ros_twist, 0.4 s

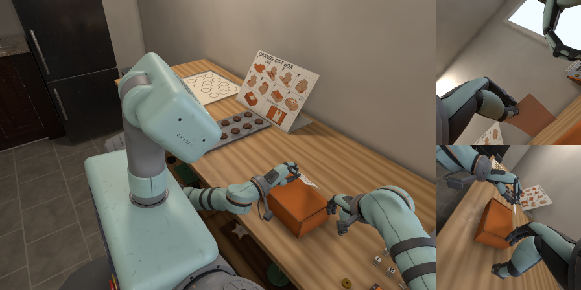R 462 -129 165, 1 2 -100, 44 90 2, 51, tips 13 8 104, 18 71 105, 3 71 105. L 479 42 185, 89 0 -46, -46 0 -89, 0, tips 13 -30 105, 18 -42 105, 4 -43 106. Base. Camera -31 -353 757, 41 68 -61, 86 -51 0

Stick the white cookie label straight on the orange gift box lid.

right_twist: {linear: {x: 0.000, y: 0.000, z: 0.000}, angular: {x: 0.00, y: 0.00, z: 0.00}}
right_gripper: {position: 0.051}
right_thumb: {thumb_x: 0.000, thumb_y: 0.000, thumb_z: 0.000}
right_index: {index_x: 0.000, index_y: 0.000, index_z: 0.000}
right_middle: {middle_x: 0.000, middle_y: 0.000, middle_z: 0.000}
left_twist: {linear: {x: -0.001, y: -0.004, z: 0.001}, angular: {x: 0.01, y: 0.00, z: 0.01}}
left_gripper: {position: 0.001}
left_thumb: {thumb_x: 0.000, thumb_y: -0.018, thumb_z: -0.006}
left_index: {index_x: -0.002, index_y: 0.022, index_z: -0.008}
left_middle: {middle_x: 0.000, middle_y: 0.007, middle_z: -0.004}
cmd_vel: {linear: {x: 0.000, y: 0.000}, angular: {z: 0.000}}
